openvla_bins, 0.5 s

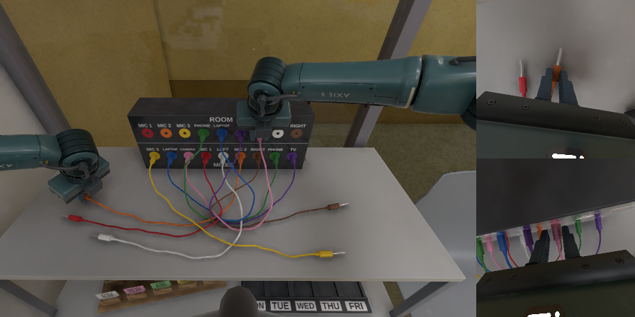R 54 -59 586, 1 35 94, 100 -1 -1, 23. L -391 91 585, -43 52 74, 46 -58 67, 13. Base. Head 0 41. Camera 1282, 0 -75 -66

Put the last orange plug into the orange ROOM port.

134 123 101 128 137 136 52 136 104 110 129 147 145 0 128 128 128 128 128
